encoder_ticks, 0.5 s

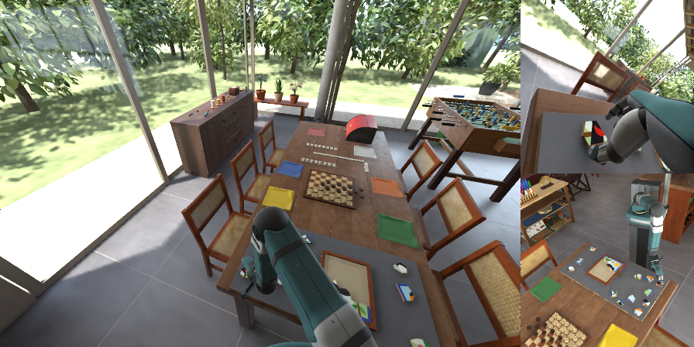R joints -34 70 114 -53 3, 464 296 810, 16 14 -98, 83 52 21, 37, tips 15 11 124, 15 83 126, 6 43 74. Torso joints 778. Base. Camera 26 183 1744, 79 9 -61, 11 -99 0
1657,2841,3346,1442,2077,37,15,11,124,15,83,126,6,43,74,778,0,0,2048

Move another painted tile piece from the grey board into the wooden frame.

1692,2835,3377,1433,2525,37,15,11,124,15,82,126,6,43,74,778,0,0,2048
